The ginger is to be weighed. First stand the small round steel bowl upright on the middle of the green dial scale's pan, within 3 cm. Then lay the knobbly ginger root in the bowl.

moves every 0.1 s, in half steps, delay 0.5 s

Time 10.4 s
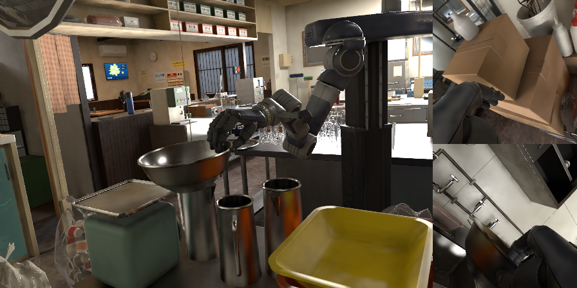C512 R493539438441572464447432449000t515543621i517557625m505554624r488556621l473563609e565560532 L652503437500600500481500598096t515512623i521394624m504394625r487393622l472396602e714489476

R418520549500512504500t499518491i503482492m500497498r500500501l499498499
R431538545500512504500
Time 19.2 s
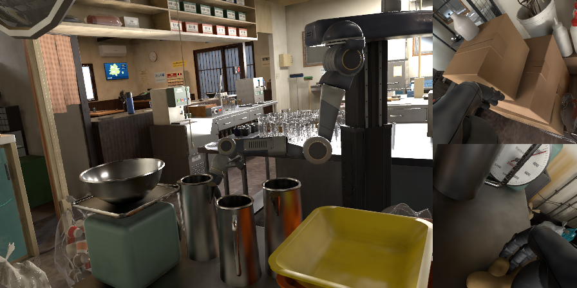C512 R481610521500600500418500443040t515511624i521574625m503558627r487582621l472561609e575565524 L652503437500600500481500598096t515512623i521394624m504394625r487393622l472396602e714490476

hold
hold
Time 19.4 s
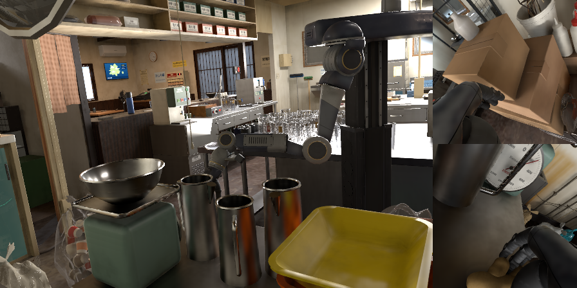C512 R481604521500600500418500442040t515511624i521574625m503558627r487581621l472560609e575565524 L652503437500600500481500598096t515512623i521394624m504394625r487393622l472396602e714490476

R495482497499500502500
R486462488498500504500
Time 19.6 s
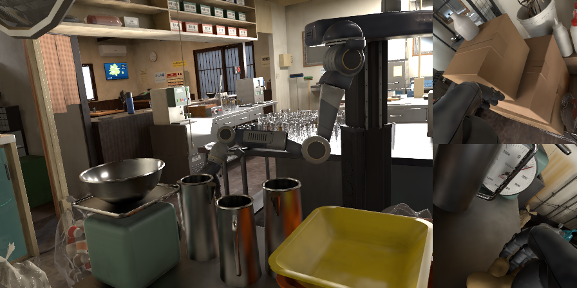C512 R481601521500600500418500443040t515510624i521574625m503558627r487580621l472560609e574564524 L652503437500600500481500598096t515512623i521394624m504394625r487393622l472396602e714490476

R474438477496502503500
R464422470495504504500
